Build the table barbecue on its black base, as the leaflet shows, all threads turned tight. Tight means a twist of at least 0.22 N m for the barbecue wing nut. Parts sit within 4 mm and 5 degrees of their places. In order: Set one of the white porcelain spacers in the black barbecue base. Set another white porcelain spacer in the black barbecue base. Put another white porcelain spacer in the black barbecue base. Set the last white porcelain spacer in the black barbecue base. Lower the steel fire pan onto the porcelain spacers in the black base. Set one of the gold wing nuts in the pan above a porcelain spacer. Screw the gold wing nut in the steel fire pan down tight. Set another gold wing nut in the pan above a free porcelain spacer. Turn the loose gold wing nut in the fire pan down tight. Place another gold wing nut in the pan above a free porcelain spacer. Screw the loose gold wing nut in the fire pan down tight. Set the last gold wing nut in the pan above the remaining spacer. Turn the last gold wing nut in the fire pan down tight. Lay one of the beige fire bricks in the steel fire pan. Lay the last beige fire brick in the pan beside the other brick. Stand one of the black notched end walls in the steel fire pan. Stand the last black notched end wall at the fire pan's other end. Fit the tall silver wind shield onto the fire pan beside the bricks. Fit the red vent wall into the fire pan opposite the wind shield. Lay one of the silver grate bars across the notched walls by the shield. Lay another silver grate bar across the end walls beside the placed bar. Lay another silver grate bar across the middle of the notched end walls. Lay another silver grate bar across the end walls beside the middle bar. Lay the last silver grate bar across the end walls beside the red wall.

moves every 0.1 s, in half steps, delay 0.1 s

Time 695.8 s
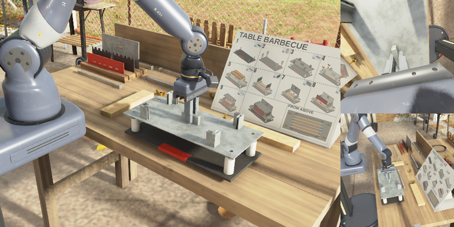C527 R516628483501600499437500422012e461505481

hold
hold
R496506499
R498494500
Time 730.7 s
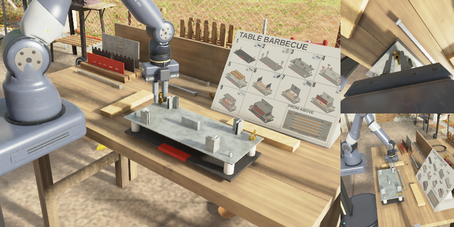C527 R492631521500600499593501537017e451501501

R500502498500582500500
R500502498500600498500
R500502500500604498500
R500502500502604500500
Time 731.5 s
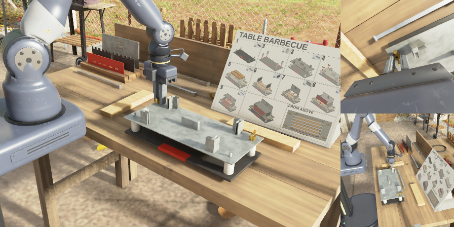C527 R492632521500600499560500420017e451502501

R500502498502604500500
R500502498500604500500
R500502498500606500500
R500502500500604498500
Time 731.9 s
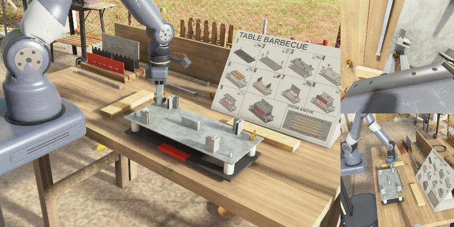C527 R492632521499600500497500400017e451502501

R500502498500604500500
R500502498502606500500
R500502498500598500510
R500502498500560500508
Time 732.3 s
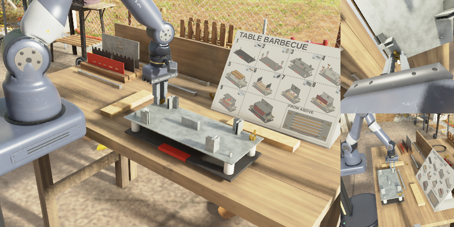C527 R492632521499600500420499439017e451502501

R500502498500522500500
hold
R498494500
R498474500
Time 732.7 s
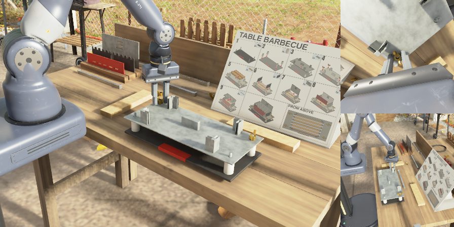C527 R492632521499600500407499463025e452502501

R502458500
R510468502
R515488507500500500475
R517500516
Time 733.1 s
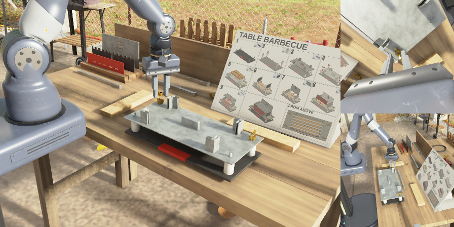C527 R493626521499600500407499463025e448499499

R514502521
R507502516
hold
hold
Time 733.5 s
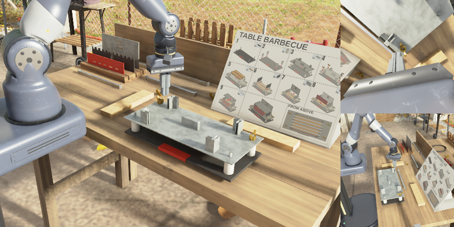C527 R496626525499600500407499463000e450501501

hold
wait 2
R512510480
R520518459500502498500
R503514452
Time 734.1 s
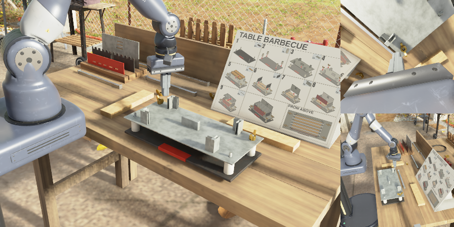C527 R497627524499600500407499463000e451501500

R474504454
R455498471
R445498491
R449500519
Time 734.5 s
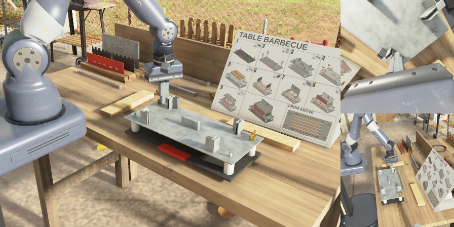C527 R494629515500600500407500464000e450500497

R462500539500500502500
R486500550
R510500553
R533500539
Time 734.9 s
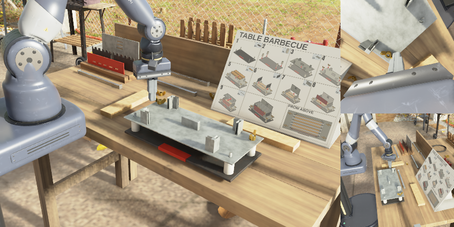C527 R486629522500600500407500464000e446499500

R549500522
R554500496
R548500473
R527498454
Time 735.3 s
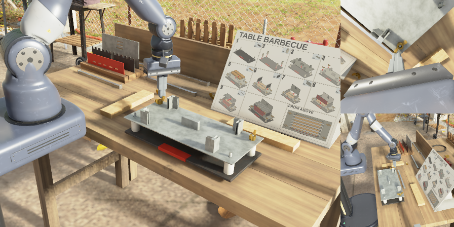C527 R495629527499600500407499464000e451502503

R505498444
R480498447
R458500463
R447500488
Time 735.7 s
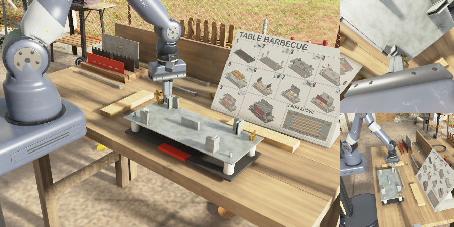C527 R497629517499600500407500464000e452501497

R443500509
R459500533
R478500549
R504500554
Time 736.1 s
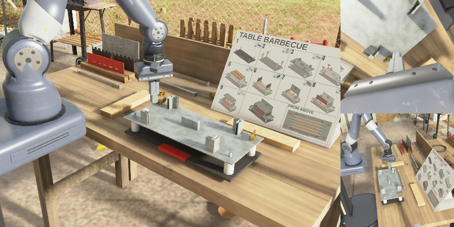C527 R487629518500600500407500464000e447498498

R527500548
R546500527
R554500504
R549500477
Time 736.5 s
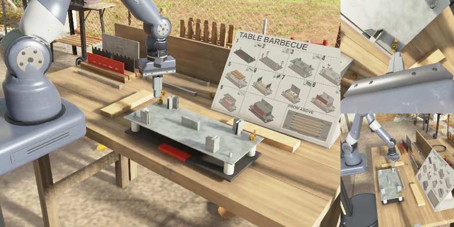C527 R491630527499600499407499464000e449501503

R535498458
R510498447
R488500447
R463500458
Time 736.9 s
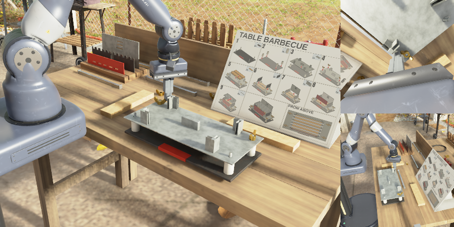C527 R499630520499600500407499464000e453502499

R449500478
R444500503
R453500530
R474500548
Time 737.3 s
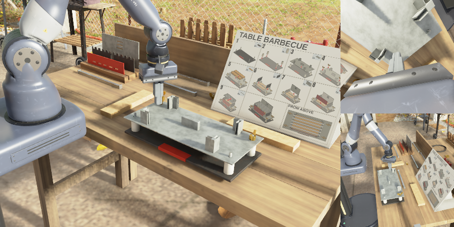C527 R489630515500600500407500464000e448499497

R496500554
R521498547
R543498533
R553500510
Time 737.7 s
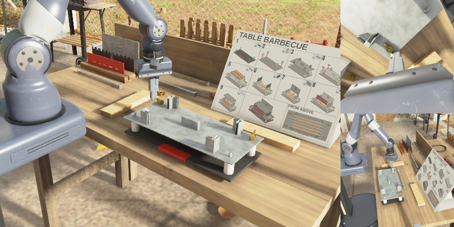C527 R488630526499600499407499464000e448500502

R552500486
R538500463
R521500447
R494498446
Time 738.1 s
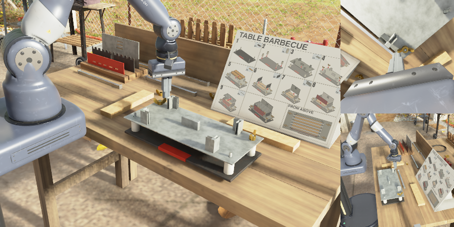C527 R498630524499600500407499464000e453503501

R468498453
R450500474
R446500496
R457500522
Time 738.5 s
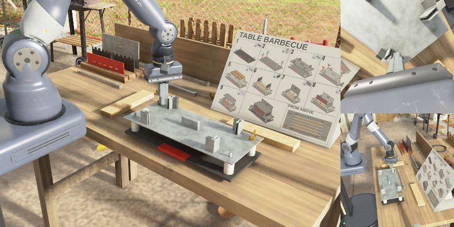C527 R493630515500600500407500464000e450500497

R474500540
R488500530
hold
hold
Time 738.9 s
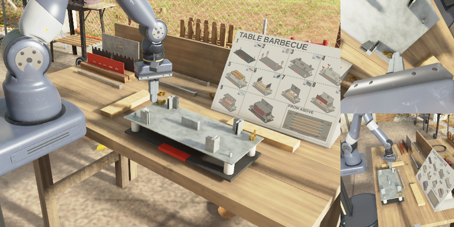C527 R487630520500600500407500464000e447499500

hold
R500486500
R504476501
R518480501
